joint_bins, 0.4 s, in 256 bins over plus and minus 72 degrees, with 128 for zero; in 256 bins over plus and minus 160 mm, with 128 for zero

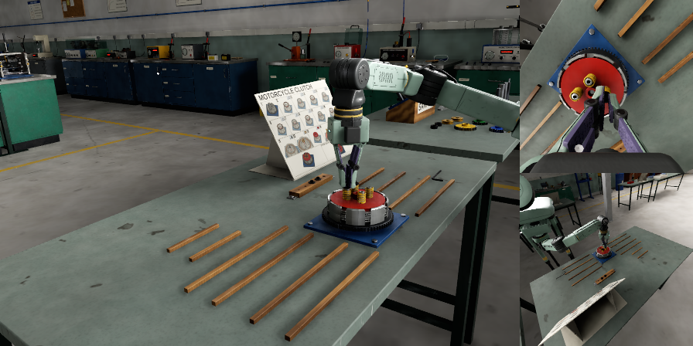R joints -24 109 -85 76 107 -99 -46, 476 524 117, 0 0 -100, 52 85 0, 5. Torso joints 607. Base. Camera -206 1265 468, 77 -55 -31, -59 -80 -4

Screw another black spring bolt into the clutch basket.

129 133 121 128 135 133 217 14 128 128 128 128
